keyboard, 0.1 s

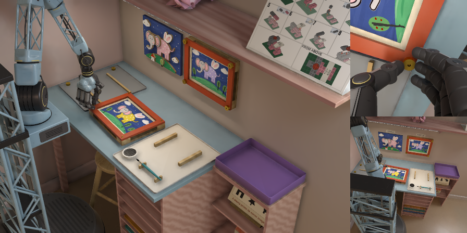R -446 1409 2110, 0 100 0, -60 0 -80, 19, tips 0 -20 175, 30 14 176, 0 22 178, -30 16 176. Base. Camera 1482, 0 58 82, 100 0 0

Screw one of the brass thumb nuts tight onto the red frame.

> r1 q9 x1 thumb 0 -3 1 middle 0 5 1
